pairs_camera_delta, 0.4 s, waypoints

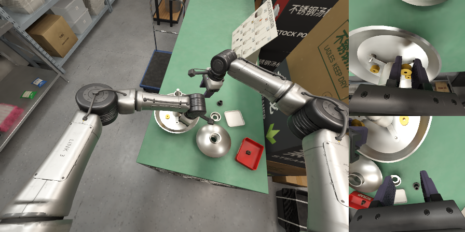R 152 -126 644, -19 45 88, -14 -89 42, 52. L 56 16 665, -16 33 93, -53 77 -36, 22. Base. Camera 716, 0 -43 -90

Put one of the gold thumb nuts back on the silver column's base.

R: position x=+0 y=+0 z=+0 | L: position x=-30 y=+8 z=-5 rotation rx=-0.4 ry=-1.5 rz=-2.3 grip=-22 | base forward=+0 left=+0 turn_left=+0.0
